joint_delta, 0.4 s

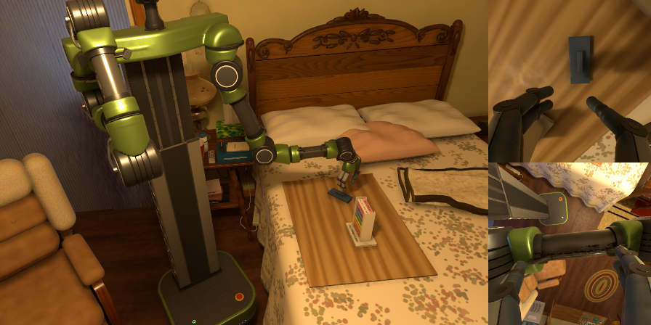R joints 0 79 129 0 112 0, 259 -219 1535, 0 0 -100, 100 0 0, 126, tips 0 -75 146, 12 74 147, -12 74 147. L joints 62 14 80 -24 -63 -141, 294 698 874, -2 -3 -100, -9 100 -3, 49, tips 0 34 146, 12 -32 147, -12 -32 147. Torso joints 730. Base. Camera 1205 -311 1881, -74 38 -55, 49 87 -7

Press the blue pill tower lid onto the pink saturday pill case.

R500499500500501500500t500500500i500500500m500500500 L557493410456591583500i500500500m500500500 B500500500
